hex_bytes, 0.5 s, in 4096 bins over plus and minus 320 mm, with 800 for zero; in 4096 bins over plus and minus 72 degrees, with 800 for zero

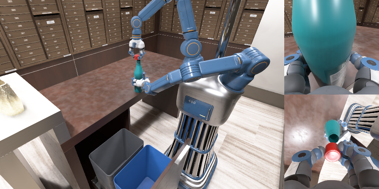R -36 376 1061, 0 100 0, 91 0 -41, 25, tips 0 -25 115, 15 22 117, -16 24 117. L -21 577 1074, -39 14 91, 92 -1 40, 70, tips 0 47 116, 15 -45 117, -15 -47 117. Camera 1539, 0 56 83, 100 0 0

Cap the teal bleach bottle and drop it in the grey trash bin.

81D8038117F38067FFE95800800800800800800800800800800800800800800800842800800800800800800800800800
